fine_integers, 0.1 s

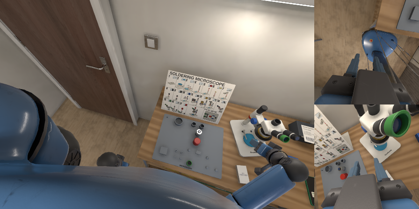R 426 -394 240, 61 2 -79, -19 -97 -17, 44. L 138 223 148, 5 0 -100, 0 -100 0, 42. Base. Camera 95 20 941, 49 15 -86, 30 -95 0
42602,-39395,24021,-28610,3589,-9721,4378,13777,22289,14778,-31388,55,-802,4207,0,0,0

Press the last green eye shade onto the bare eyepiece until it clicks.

42068,-35877,21987,-29711,3613,-8017,4378,13741,22312,14769,-31379,79,-835,4207,-9,0,-1
